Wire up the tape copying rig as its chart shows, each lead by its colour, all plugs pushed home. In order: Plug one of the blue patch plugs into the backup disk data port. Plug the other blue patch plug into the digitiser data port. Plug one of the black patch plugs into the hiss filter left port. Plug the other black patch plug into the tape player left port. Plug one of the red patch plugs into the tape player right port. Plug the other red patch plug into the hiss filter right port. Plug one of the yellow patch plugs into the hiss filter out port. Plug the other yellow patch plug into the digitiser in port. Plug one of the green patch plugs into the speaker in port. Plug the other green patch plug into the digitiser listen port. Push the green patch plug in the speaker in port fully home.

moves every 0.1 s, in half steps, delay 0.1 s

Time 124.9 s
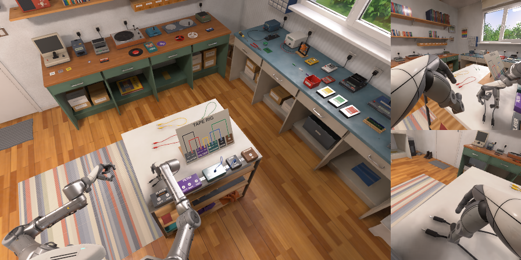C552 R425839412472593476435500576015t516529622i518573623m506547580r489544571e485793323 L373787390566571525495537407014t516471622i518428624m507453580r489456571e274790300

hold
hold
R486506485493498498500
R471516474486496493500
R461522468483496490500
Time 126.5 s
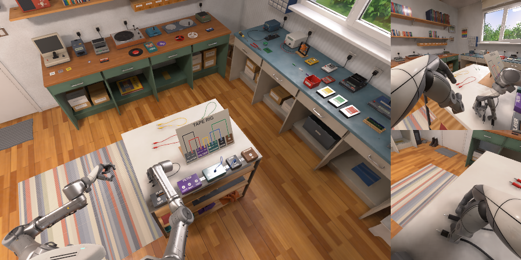C552 R416849404480590461433517573014t516529622i518572623m506547580r489544571e476793325 L373787390566571525495537407014t516471622i518428624m507453580r489456571e274790300

R503504497500496500500i499501501
R503508497500494500500
Ri499502502
hold
Ri499503503
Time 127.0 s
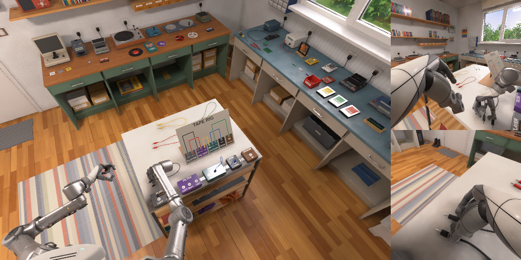C552 R416849404481590461431516571013t516529622i518570622m506547580r489544571e475792326 L373787390566571525495537407014t516471622i518428624m507453580r489456571e274790300

hold
Ri498504503
R505506495498500499500t500503500i499500502
Rt501504500i500497501
hold
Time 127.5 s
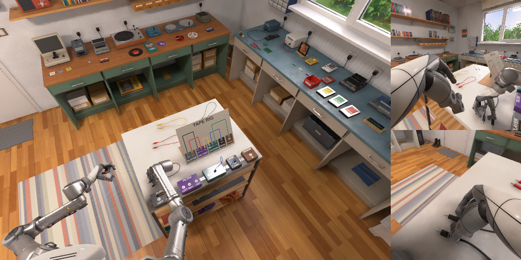C552 R416849404481590461431516571011t516531622i518569623m506547580r489544571e475792326 L373787390566571525495537407014t516471622i518428624m507453580r489456571e274790300

Rt501504500i500497501
Rt501504500i500497501
Rt501504500
Rt501504500i500497501
R503504495t501504500i500497501
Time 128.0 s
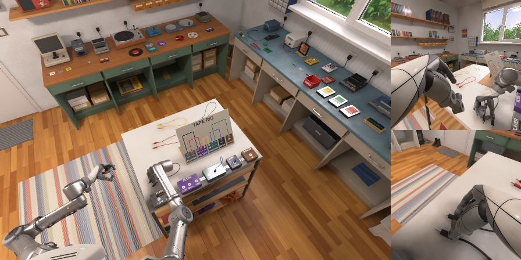C552 R416850404481590461431516571003t517536622i519564622m506547580r489544571e475792326 L373787390566571525495537407014t516471622i518428624m507453580r489456571e274790300

Rt501504500
Rt500501500i500501501
Rt500506498i500496498m500500499r500500498
Rt501511495i502490495m500500496r500500497
Rt501513495i502488494r500500497
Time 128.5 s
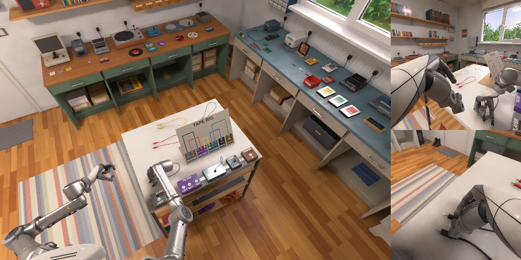C552 R416850404481590461431517571000t518540622i519562622m507547578r489544569e475792326 L373787390566571525495537407014t516471622i518428624m507453580r489456571e274790300

R503498495t501513495m500500497r500500497
R503492495t501512496m500500497r500500497
R503484497t500510496i501491496m500500497r500500497
R501474498t500506498i501495498m500500497r500501497
R500466498t500504499i501497499m500500497r500501497
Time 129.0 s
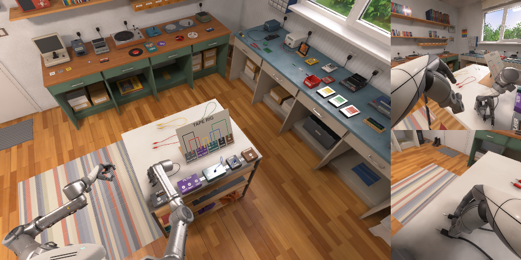C552 R416847404482590460432517571000t518540621i519562622m507547573r489544565e476792326 L373787390566571525495537407014t516471622i518428624m507453580r489456571e274790300

R500464498t500504499m500500497r500501497
R501462498t500504499i500496499m500500497r500501497
R501468498t500505498i500495498m500501497
hold
Rt500505498i501494498r500501499
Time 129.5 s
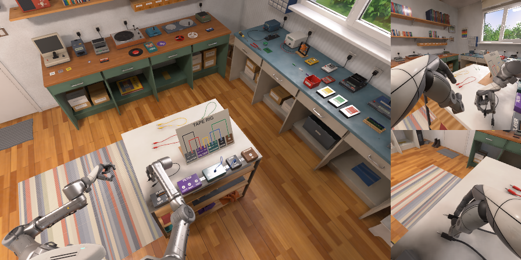C552 R416840404482590461432517571000t518540622i519562623m507548569r489545561e478791326 L373787390566571525495537407014t516471622i518428624m507453580r489456571e274790300

hold
hold
R503472495502500501500
R503444495504498501500
R503412495509498502500t500506498i501494497m500501500
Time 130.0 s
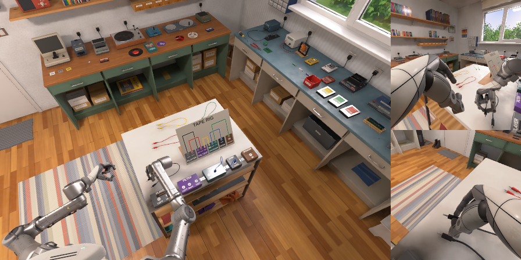C552 R416835404481591462431516571000t518540622i519562623m507548568r489546560e480790326 L373787390566571525495537407014t516471622i518428624m507453580r489456571e274790300

R501392496511496503500t500508497i501492496e532472513
R501380496511496503500t500509497i502491496e538458519
R503378495513496503500t500511496i502490495e534456520
R503376495517494504500t500512496i502489494
R500378494522492505500t501513495i502487493
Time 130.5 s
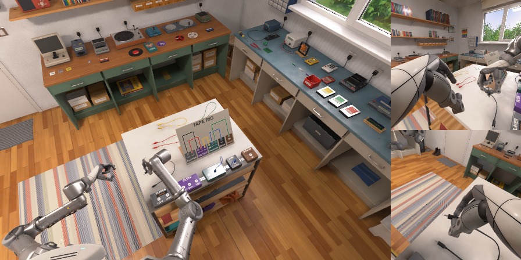C552 R416809404480594471429507570000t518540622i519561623m507549568r489546560e488784329 L373787390566571525495537407014t516471622i518428624m507453580r489456571e274790300

R500384492530492505500t500513495
R502392491540492502500t501513495
R501414489545492499500t501514495
R501436489546494495500t501514495
R500454490548496492500t501513495
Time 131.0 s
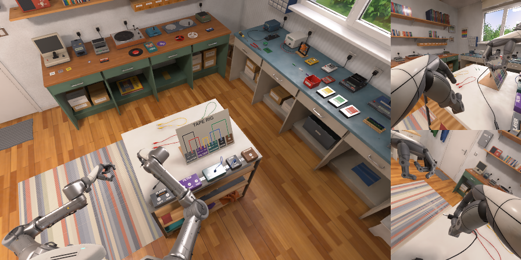C552 R416782404481598502424484563000t518541622i519561623m507549568r489546560e495779329 L373787390566571525495537407014t516471622i518428624m507453580r489456571e274790300

R500464490545498489500t501513494
R500474490536498489500t501513494
R498482492527498491500t501513494
R499490496515500494500t500511496i502489495
R501496496t499507498i501493497m500500499
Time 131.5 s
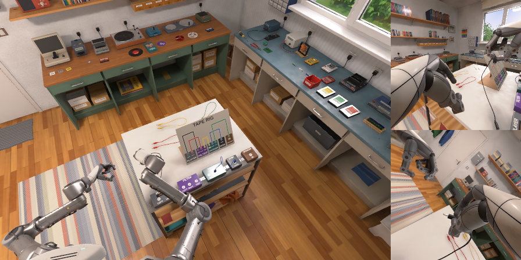C552 R416775403489593534421471555000t518541622i519561623m507549568r489546560e499781327 L373787390566571525495537407014t516471622i518428624m507453580r489456571e274790300

Rt499505498i501494498
Rt499505498
R501498498t499505498
Rt500506498 B500499501
Rt500506497i501495497 B501493508
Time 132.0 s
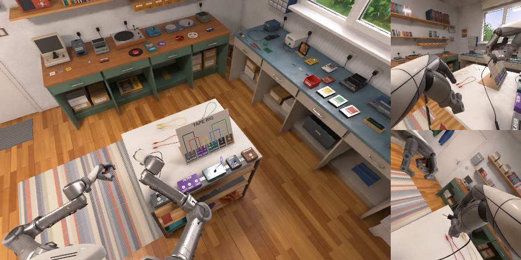C552 R416775403490593534421471555000t518540622i519561623m507549567r489546560e499781327 L373787390566571525495537407014t516471622i518428624m507453580r489456571e274790300

Rt500506497 B504483519
Rt500506498 B507472531
Rt500506498 B510462541
Rt500506498 B513452551
Rt500506498 B515445561
